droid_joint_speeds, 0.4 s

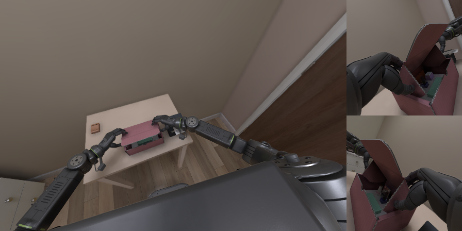R joints 18 35 -48 95 116 -21 -65, 466 -17 903, 15 68 -72, 55 55 63, 45, tips 13 11 104, 18 69 105, 4 68 106, -11 68 102, -23 70 92. L joints -7 45 -21 103 126 -24 -75, 444 165 903, 30 -62 -72, -67 40 -62, 45, tips 13 -11 104, 18 -69 105, 4 -68 105, -10 -68 102, -23 -70 92. Torso joints 811. Base. Head -15 54. Camera 121 -19 1472, 57 -15 -81, -26 -97 0

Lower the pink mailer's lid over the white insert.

[0.08, 0.09, -0.15, 0.06, -0.22, 0.06, -0.22, 0.46, 0.000, 0.000, 0.000, 0.000, 0.000, 0.000, 0.000, 0.000, 0.000, 0.000, 0.000, 0.000, 0.000, 0.000, 0.000, -0.01, 0.06, -0.04, 0.06, -0.26, 0.02, -0.27, 0.47, 0.000, 0.000, 0.000, 0.001, 0.003, 0.001, 0.000, 0.000, 0.000, 0.000, 0.000, 0.000, 0.000, 0.000, 0.000, 0.000, 0.000, 0.000, 0.000, 0.00, 0.00]
